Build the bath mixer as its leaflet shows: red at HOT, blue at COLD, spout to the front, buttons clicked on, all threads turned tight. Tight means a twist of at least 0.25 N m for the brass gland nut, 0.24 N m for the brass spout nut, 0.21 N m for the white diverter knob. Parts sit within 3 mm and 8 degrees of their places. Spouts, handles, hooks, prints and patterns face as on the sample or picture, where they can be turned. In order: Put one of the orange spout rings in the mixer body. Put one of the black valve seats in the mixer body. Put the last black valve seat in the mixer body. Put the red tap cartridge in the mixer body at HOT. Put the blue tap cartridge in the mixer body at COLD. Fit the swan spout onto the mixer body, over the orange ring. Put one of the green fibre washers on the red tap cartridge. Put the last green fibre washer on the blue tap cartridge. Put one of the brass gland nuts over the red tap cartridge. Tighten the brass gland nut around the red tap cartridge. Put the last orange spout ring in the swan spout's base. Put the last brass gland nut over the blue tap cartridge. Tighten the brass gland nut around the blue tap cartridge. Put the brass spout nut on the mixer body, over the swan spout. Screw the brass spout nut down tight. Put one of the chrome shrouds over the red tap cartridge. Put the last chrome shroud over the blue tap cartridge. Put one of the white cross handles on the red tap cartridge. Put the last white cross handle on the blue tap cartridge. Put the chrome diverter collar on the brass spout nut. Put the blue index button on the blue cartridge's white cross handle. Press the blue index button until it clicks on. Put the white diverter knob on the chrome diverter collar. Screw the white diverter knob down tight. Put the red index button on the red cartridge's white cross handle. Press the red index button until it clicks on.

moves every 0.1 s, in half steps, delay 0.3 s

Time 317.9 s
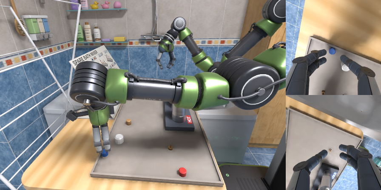C526 R532564488500600500593500536030t500476646i512523647m488523646e605570472 L466587350500600500481500598032t500525646i512476647m488477647e556533337

Lt500495500i500505500m500506500
Lt500495500i500505500m500506500
L504502499t500495500i500505500m500506500
Lt500495500i500505500m500506500
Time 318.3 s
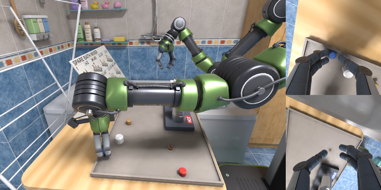C526 R532564488500600500593500536030t500476646i512523647m488523646e605570472 L466592350500600500481500598020t500519646i512481647m488484647e556532337

Lt500499500i500501500m500502500
Lt500496498i500502499m500503498
Lt500492496i500505498m500505497
Lt500490496i500507498m500507497
L504498500i500507498
Lt500492497i500507497
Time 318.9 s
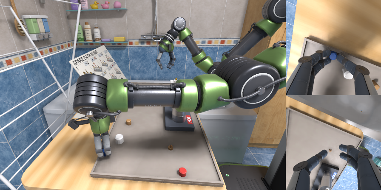C526 R532564488500600500593500536030t500476646i512523647m488523646e605570472 L466593350500600500481500598013t500516646i512485647m488488647e556532337

hold
Lm500506498
L505494502
L512476508
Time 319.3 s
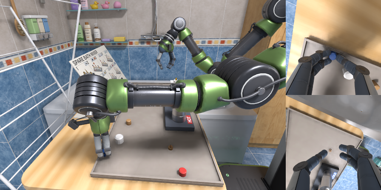C526 R532564488500600500593500536030t500476646i512523647m488523646e605570472 L466593350500600500481500598011t500515645i512485647m488489647e556532337

L521454522
L544434547
L567424575
L588422601
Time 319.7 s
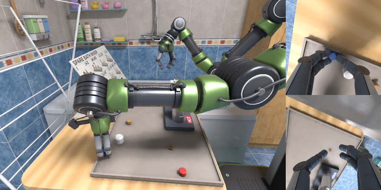C526 R532564488500600500593500536030t500476646i512523647m488523646e605570472 L466591350500600500481500598011t500515645i512485646m488489647e557535338

L602424615
L610428625
L613434628
L616438629
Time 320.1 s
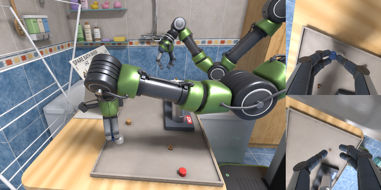C526 R532564488500600500593500536030t500476646i512523647m488523646e605570472 L475580361499600500481500598011t500515645i512485646m488489647e564547344

L616440629
L617442631502500499500
L615442632503500501500
L615444632503500503500
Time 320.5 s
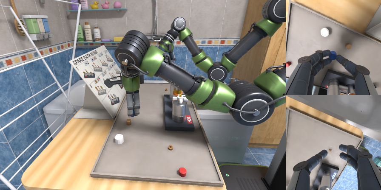C526 R532564488500600500593500536030t500476646i512523647m488523646e605570472 L492570380499600500481500598011t500515645i512485646m488489647e572556354

L617446631504500505500
L617448631504500505500
L617450631506500504500
L617452631
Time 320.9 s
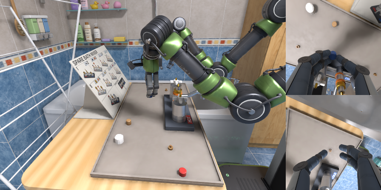C526 R532564488500600500593500536030t500476646i512523647m488523646e605570472 L509562400498600500481499598011t500515645i512485646m488489647e579560363

L613456628
L602468615
L586480596501500497500
L559494563498500494500
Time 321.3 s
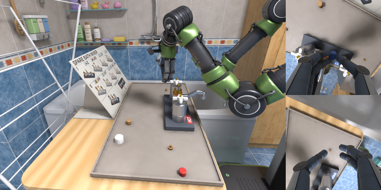C526 R532564488500600500593500536030t500476646i512523647m488523646e605570472 L526555420495600503481497598011t500515645i512485646m488489647e586561374

L533502535495500491500
L514504514495500491500
L505504502
hold
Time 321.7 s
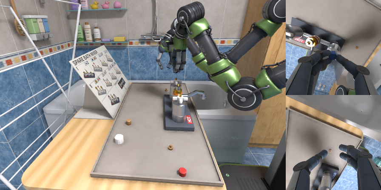C526 R532564489500600500593500536030t500476646i512523647m488523646e605570472 L538552435497600502481497598011t500515645i512485646m488489647e590560382

hold
hold
hold
hold
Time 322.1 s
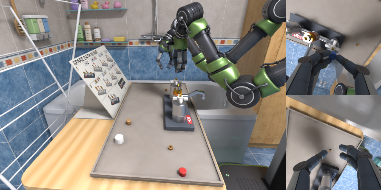C526 R532564488500600500593500536030t500476646i512523647m488523646e605570472 L539552436500600500481500598011t500515645i512485646m488489647e589560383

hold
hold
L499500496
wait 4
L499504496
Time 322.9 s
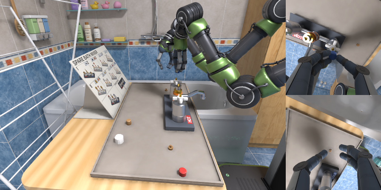C526 R532564488500600500593500536030t500476646i512523647m488523646e605570472 L539553436500600500481500598011t500515645i512485646m488489647e589560382

L496510495
L496518495
L497524497
L499524496
L499522498
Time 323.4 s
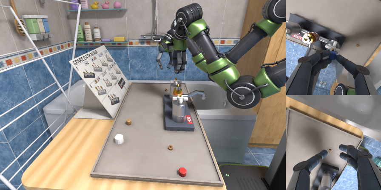C526 R532564489500600500593500536030t500476646i512523647m488523646e605570472 L538554435500600500481500598011t500515645i512485646m488489647e589560382

L501518497
L501518497
L501518497
L501518497
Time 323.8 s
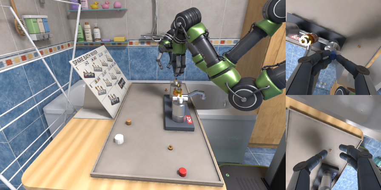C526 R532564488500600500593500536030t500476646i512523647m488523646e605570472 L538558435500600500481500598011t500515645i512485646m488489647e591562381

L502512499500500500500
hold
hold
L501502497
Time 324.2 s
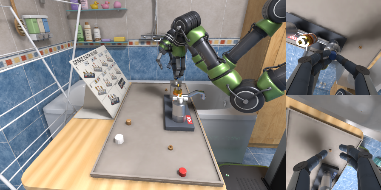C526 R532564488500600500593500536030t500476646i512523647m488523646e605570472 L538560435500600500481500598011t500515645i512485646m488489646e592563380

hold
hold
L501504497
L501508497
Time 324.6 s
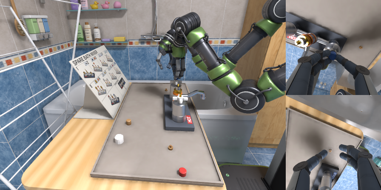C526 R532564489500600500593500536030t500476646i512523647m488523646e605570472 L538561435500600500481500598011t500515645i512485646m488489647e592563380

hold
hold
hold
hold
